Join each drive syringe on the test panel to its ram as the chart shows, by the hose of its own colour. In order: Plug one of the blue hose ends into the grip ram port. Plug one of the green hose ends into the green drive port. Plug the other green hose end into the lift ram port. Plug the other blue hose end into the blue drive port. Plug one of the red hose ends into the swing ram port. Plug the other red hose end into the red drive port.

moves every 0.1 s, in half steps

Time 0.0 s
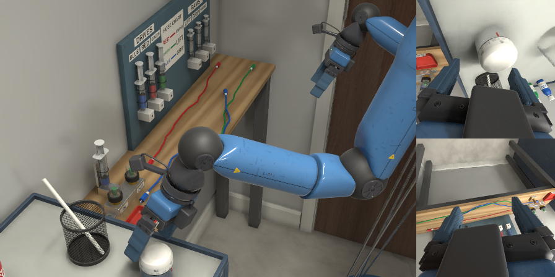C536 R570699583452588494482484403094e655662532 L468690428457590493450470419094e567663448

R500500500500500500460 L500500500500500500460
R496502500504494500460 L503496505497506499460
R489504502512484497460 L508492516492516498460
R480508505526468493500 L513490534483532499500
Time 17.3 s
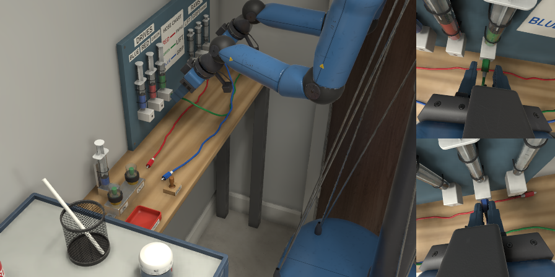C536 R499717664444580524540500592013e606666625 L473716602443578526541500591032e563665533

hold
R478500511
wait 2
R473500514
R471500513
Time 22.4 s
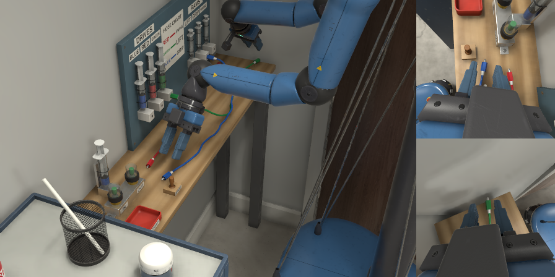C536 R538726699539578549578500438032e586659636 L470727541464578449419500559032e560665531

R503540498500514500500 L502530499500492500500
R501518497500508500500 L502514499
hold
hold
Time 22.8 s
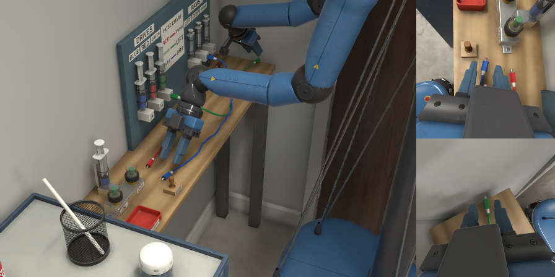C536 R538729699542577547575500434032e581657638 L470729541465578449418500557032e558664532

hold
R505514504 L497512495
R509530511500498500500 L492528491
R510538513 L492538491
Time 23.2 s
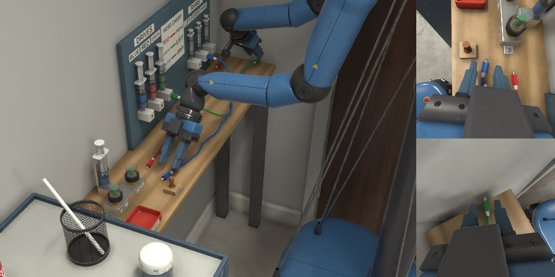C536 R540734700542577548575500434032e581656639 L469733539465578449418500557032e557664532

R508540509 L495540491
R503532505 L497532495
R501520502 L499520498
R502510499
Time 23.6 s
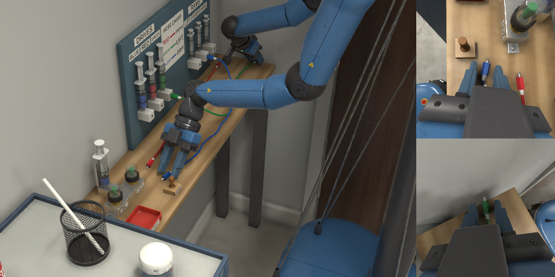C536 R540740701542577548575500434032e578654642 L468740538465578449418501557032e554663533

R502502499 L502502499
R502500499498498501468 L500500500501500502468
hold
R500500500500500500500
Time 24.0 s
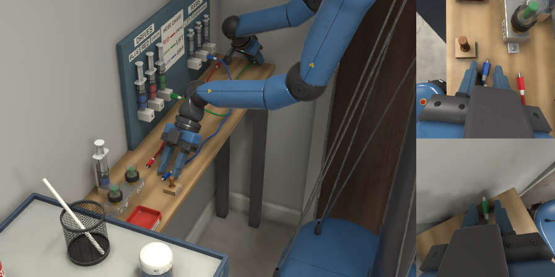C536 R540740701541578548576500435032e578654641 L468740538464578449418500557032e554663533

hold
hold
hold
hold
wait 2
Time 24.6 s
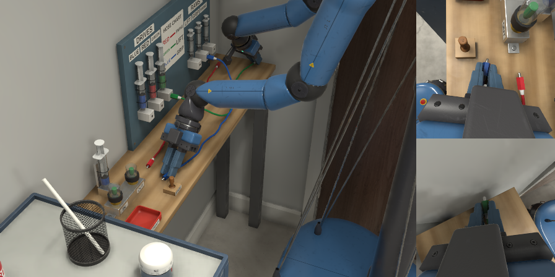C536 R540740701541578548576500435013e578654641 L468740538464578449418500557013e554663533

hold
R501490502 L500494500
R498478501500498500500 L500486500
R492456495500486500500 L501474502500504500500
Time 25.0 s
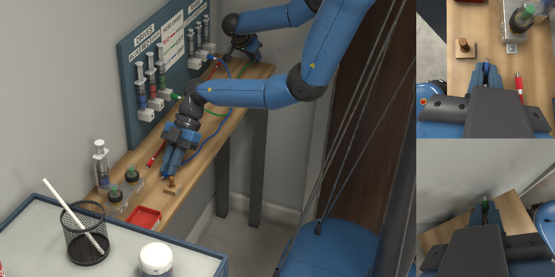C536 R540738701541578548576500435013e580655641 L468738538464578449418500557013e555664533

R487436487500472500500 L502464503499508498500
R481420476500456500500 L499454510500522500500
R474410469502444499500 L497448518500540500500
R467418457502436499500 L500446531498548501500
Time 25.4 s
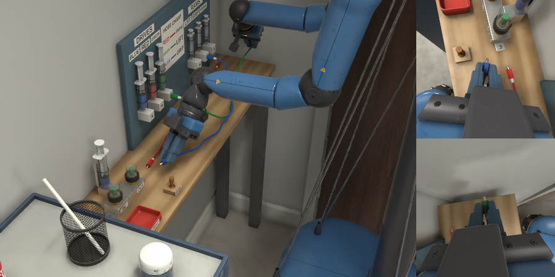C536 R535719695520578559595500467013e594663631 L468727542454578458433500574013e562665529

R460436445502434499500 L502450541498552501500
R451458431502432499500 L502462546500552500500
R445476421500432500500 L502474546500552500500
R443490413500432500500 L504482545500552500500
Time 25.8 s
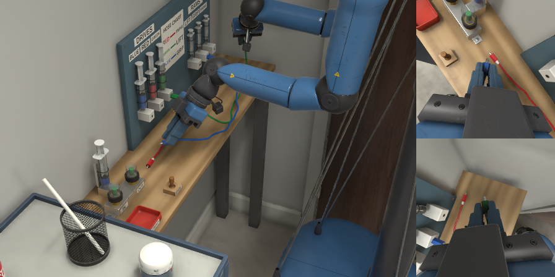C536 R524711680489578562599500517013e607666624 L468720552442578478466501594013e571666524

R441494407500432500500 L506484548500552500500
R442496404500430500500 L508484551502554499500
R442496402498430501500 L509484553503554501500
R445498405498432501500 L509488549501552502500
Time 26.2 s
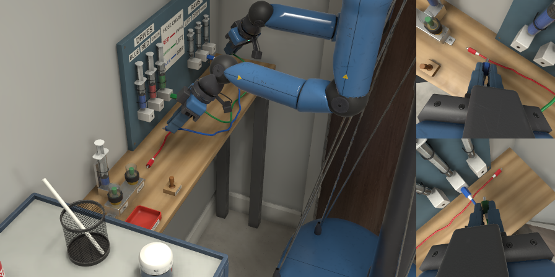C536 R514710661464578551581499559013e614666621 L470717561438578501501500600013e576667522

R446500411498432501500 L507490542500552500500
R451512431498440501500 L503494540500544500500
R459526455498452501500 L497496537500534500500
R469530477500468500500 L492500529499522498500
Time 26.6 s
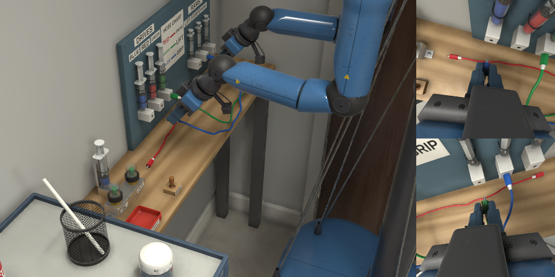C536 R502713646444578529546500589013e615666621 L470715571442578522535500594013e576667521

R481526493501482502500 L489502516500514500500
R491516501499490503500 L491502505500508500500
hold
hold
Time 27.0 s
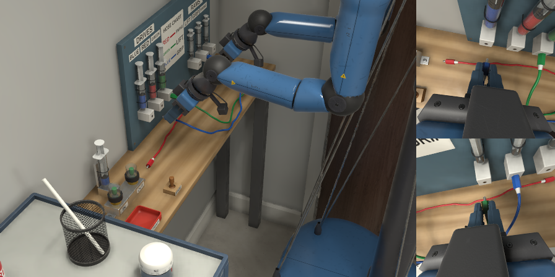C536 R501716646442577525540500592013e614666621 L469716573443578525540500592013e574667523

L502500499
hold
R497500502 L498500501
R493500504 L493500500499498498500
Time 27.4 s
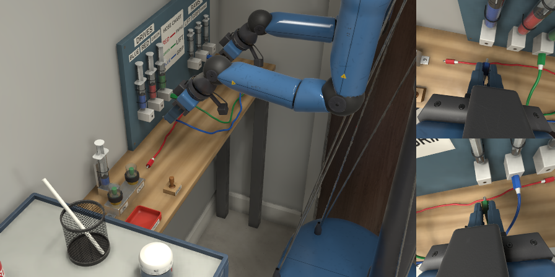C536 R500716646442577525540500592013e614666621 L469716573443578525540500592013e574667523

R487502510 L484502500500496496500
R482502516 L476502503499494494500
R480502517 L474502504498494497500
R481502511 L477500505499496498500
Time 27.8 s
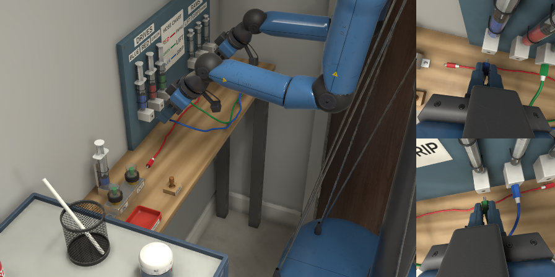C536 R496717649442577525540500592013e610666622 L464716573445580522536500593013e569666525

R485500509 L483500506499498498500
R485498509 L484500508
R484498508 L485500507
R484498508 L484498508
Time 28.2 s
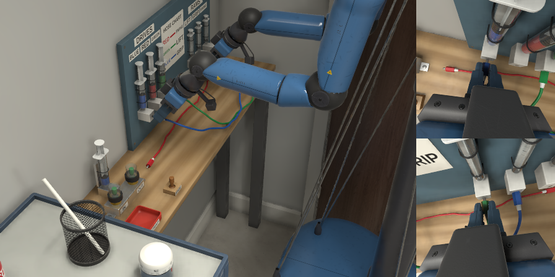C536 R494717650442578525540500592013e606666623 L461716574445581521536500593013e565666527

R480498510 L479498508
R474498511 L476500510
R472498512 L473500509
R472498512 L473500509
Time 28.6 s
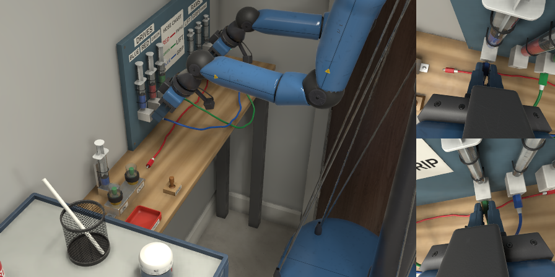C536 R492717651443579524540500592013e603665623 L460716575446582521536500593013e562665528

L473500509
hold
R478500511502500503500
hold
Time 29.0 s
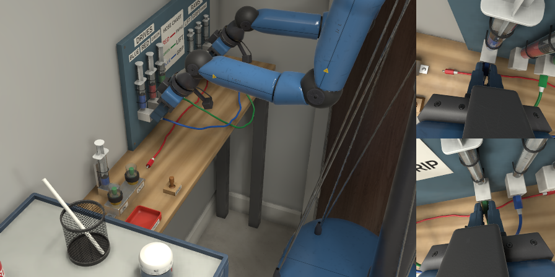C536 R492717651444579524540500592013e603665623 L459717575447582521536500593013e561665529

hold
R484500508 L484498505
R489500505 L489498502
R497498502 L497498499
